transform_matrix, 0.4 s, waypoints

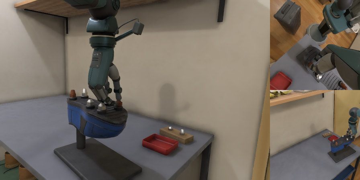R 504 265 213, 56 22 -80, -74 -29 -61, 0, tips 15 38 123, 16 58 125, 7 44 69. Base. Camera 291 -186 328, 51 84 -17, 86 -51 4
matrix: 0.365 -0.741 0.563 0.504 -0.931 -0.291 0.222 0.265 -0.001 -0.605 -0.796 0.213; gripper: 0.000; thumb: 0.015 0.038 0.123; index: 0.016 0.058 0.125; middle: 0.007 0.044 0.069
base: 0.000 0.000 0.000

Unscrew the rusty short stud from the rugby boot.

matrix: 0.189 -0.783 0.593 0.505 -0.982 -0.151 0.114 0.267 0.000 -0.604 -0.797 0.215; thumb: 0.015 0.036 0.124; index: 0.016 0.060 0.125
